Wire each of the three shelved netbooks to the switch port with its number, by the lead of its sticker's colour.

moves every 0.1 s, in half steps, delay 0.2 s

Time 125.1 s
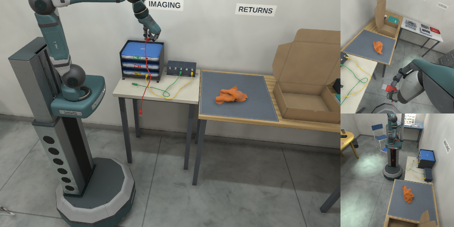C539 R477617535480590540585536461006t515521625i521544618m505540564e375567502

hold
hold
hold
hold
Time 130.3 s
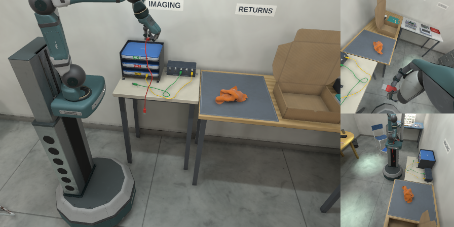C539 R477617535480590540585536461006t515521625i521544618m505540564e375567502

hold
hold
hold
hold
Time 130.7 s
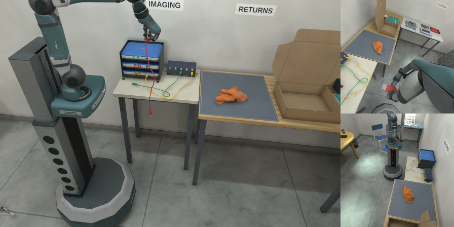C539 R477617535480590540585536461006t515521625i521544618m505540564e375567502

hold
hold
hold
hold
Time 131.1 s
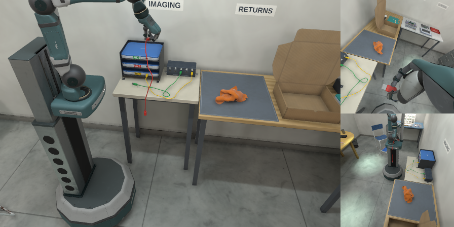C539 R477617535480590540585536461006t515521625i521544618m505540564e375567502

hold
hold
hold
hold
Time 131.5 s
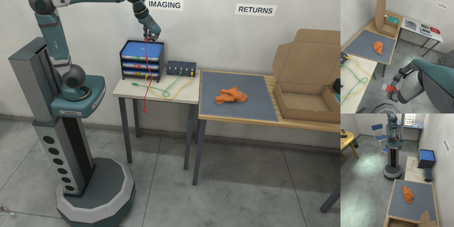C539 R477617535480590540585536461006t515521625i521544618m505540564e375567502

hold
hold
hold
hold
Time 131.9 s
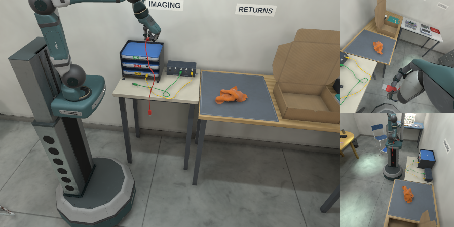C539 R477617535480590540585536461006t515521625i521544618m505540564e375567502

hold
hold
hold
hold
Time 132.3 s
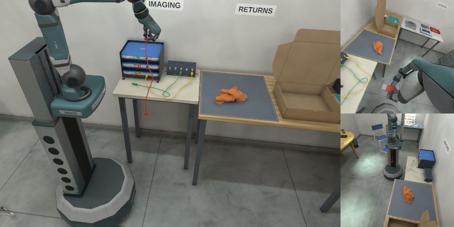C539 R477617535480590540585536461006t515521625i521544618m505540564e375567502

hold
hold
hold
hold
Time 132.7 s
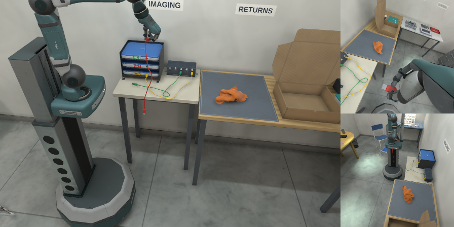C539 R477617535480590540585536461006t515521625i521544618m505540564e375567502

hold
hold
hold
hold
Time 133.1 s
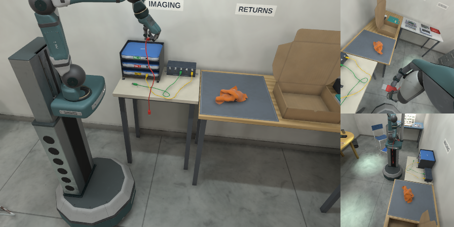C539 R477617535480590540585536461006t515521625i521544618m505540564e375567502

hold
hold
hold
hold
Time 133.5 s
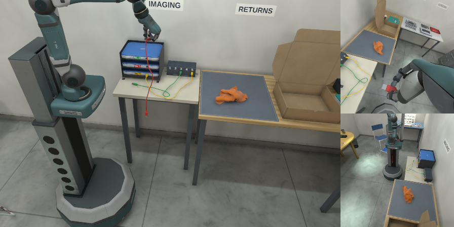C539 R477617535480590540585536461006t515521625i521544618m505540564e375567502

hold
hold
hold
hold
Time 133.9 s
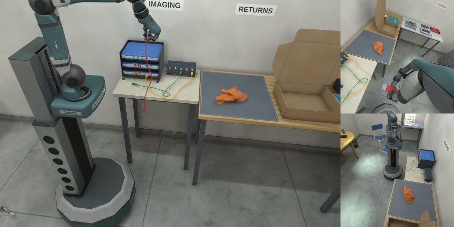C539 R477617535480590540585536461006t515521625i521544618m505540564e375567502

hold
hold
hold
hold
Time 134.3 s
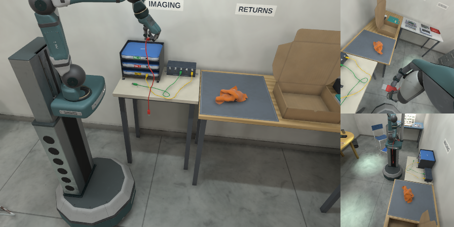C539 R477617535480590540585536461006t515521625i521544618m505540564e375567502

hold
hold
R497498506
R496496513501498499500
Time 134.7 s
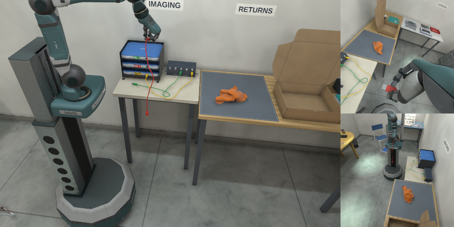C539 R477617535480590540585536461006t515521625i521544618m505540564e375567502

R494496520
R493496524503496497500
R490494532504496496500
R487492541504496496500
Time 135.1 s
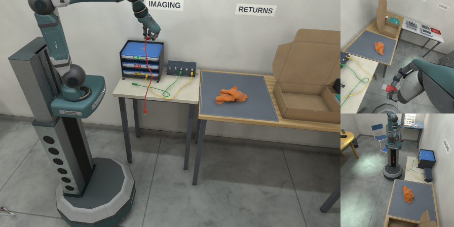C539 R477616537481589540586535463006t515521625i521544618m505540564e374567501

R484492549506494497500
R481490561507492496500
R476488572509492494500
R470488580511490494500
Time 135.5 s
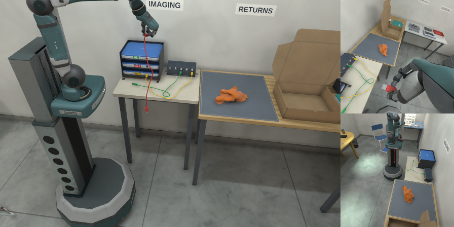C539 R474615546482589542588534467006t515521625i521544618m505540564e373567499

R464490589511488494500
R459492595511486497500
R450494597513486499500
R444496600513486499500
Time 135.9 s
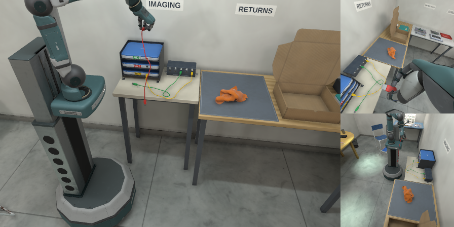C539 R468613563482586547592532477006t515521625i521544618m505540564e374567497

R443500599511484500500
R443502596510484501500
R443502590510486501500
R444502583510488501500
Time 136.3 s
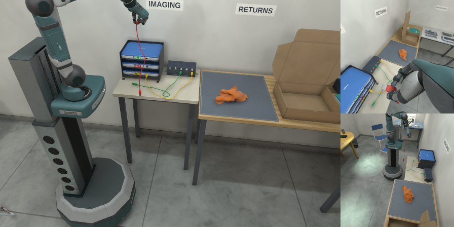C539 R458612582477583551594533489006t515521625i521544618m505540564e377567496

R449502573508488503500
R456502563506490503500
R463502554506492503500
R469500545506494503500
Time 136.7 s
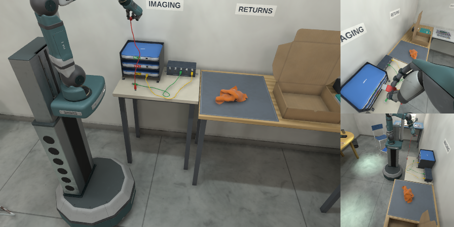C539 R447612598471579553594534499006t515521625i521544618m505540564e380567498

R474500537504494501500
R480502528504496501500
R484500521
R487500515501498501500
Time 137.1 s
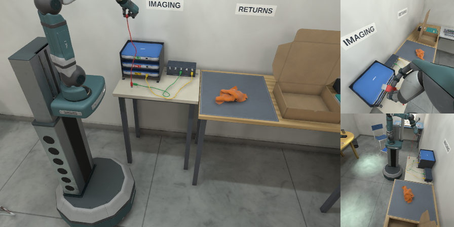C539 R442613607468578554593535505006t515521625i521544618m505540564e382567500

R493498510
hold
hold
hold
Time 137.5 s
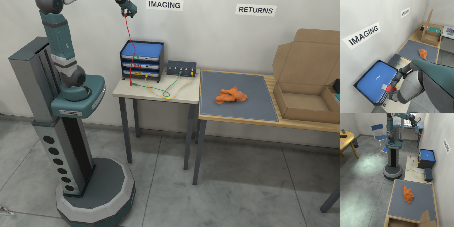C539 R440612610467577555593536506006t515521625i521544618m505540564e383567501

hold
hold
hold
hold
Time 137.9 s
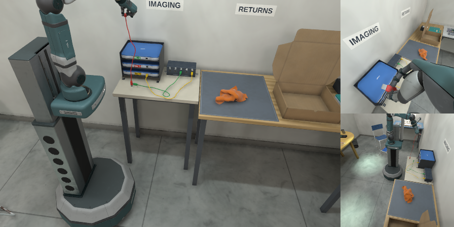C539 R440612610467577555593536506006t515521625i521544618m505540564e383567501

hold
hold
hold
hold
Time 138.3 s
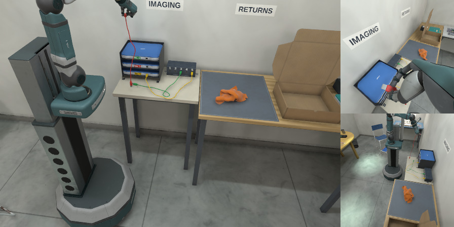C539 R440612610467577555593536506006t515521625i521544618m505540564e383567501

hold
hold
hold
hold
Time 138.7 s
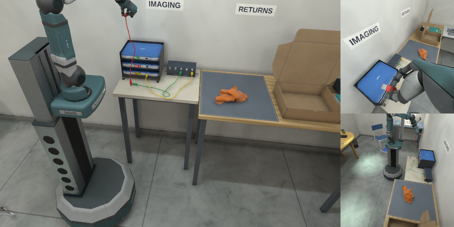C539 R440612610467577555593536506006t515521625i521544618m505540564e383567501

hold
hold
hold
hold
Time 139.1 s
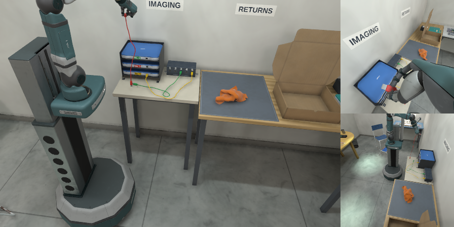C539 R440612610467577555593536506006t515521625i521544618m505540564e383567501

R493510504500498500500
R484520510500496500500
R480530514500494500500
R479534515500494500500
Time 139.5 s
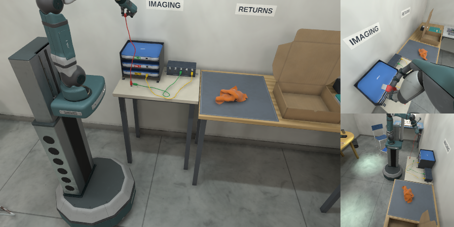C539 R438614611466577554593536507006t515521625i521544618m505540564e383567501

R480536514500494500500
R483534511500494500500
R491534508
R503534506500500500500
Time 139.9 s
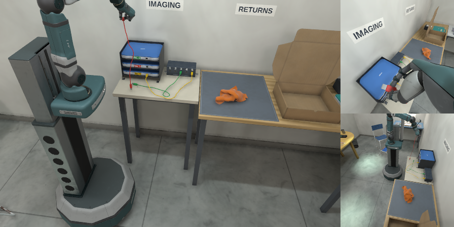C539 R435621613464577553593536511006t515521625i521544618m505540564e384567502

R520540500500504500500
R540550495500508500500
R555560490500512500500
R564568490500514500500
